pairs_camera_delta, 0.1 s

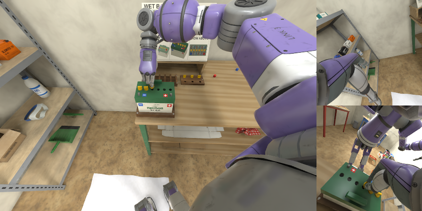R -28 -99 489, 0 60 80, -9 80 -59, 0, tips 15 40 124, 16 56 125, 6 45 63, -10 43 55. L -480 175 213, 0 59 80, 46 71 -53, 96, tips 15 12 123, 21 -106 124, 4 -106 125, -13 -107 122. Base. Head -27 53. Camera 1371, 0 -60 -80

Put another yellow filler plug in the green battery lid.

R: position x=+0 y=+2 z=+2 rotation rx=+0.0 ry=+0.6 rz=+0.8 thumb thumb_x=+1 thumb_y=+13 thumb_z=-4 index index_x=+2 index_y=-13 index_z=-5 middle middle_x=+0 middle_y=+0 middle_z=+0 ring ring_x=+0 ring_y=-1 ring_z=+0 | head pan=+0.1 tilt=-0.1
